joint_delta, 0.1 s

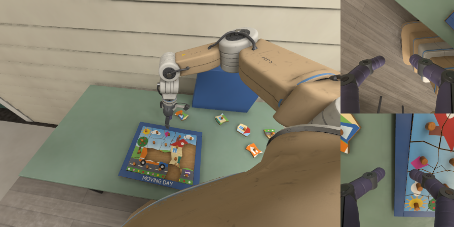R joints 86 26 -107 84 -70 -2 12, 419 -238 73, 0 0 -100, -72 69 0, 35, tips 0 -26 146, 0 25 147. L joints 143 41 -122 124 -73 34 -105, 319 289 327, 0 -1 -100, -4 -100 1, 35, tips 0 26 146, 0 -26 146. Torso joints 505. Base. Head -31 52. Camera 86 -39 627, 53 -32 -78, -52 -85 0

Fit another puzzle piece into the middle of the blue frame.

R515549466432527544394501t500500500i500500500 L500500500500500500500501t500501500i500500500 B500500500
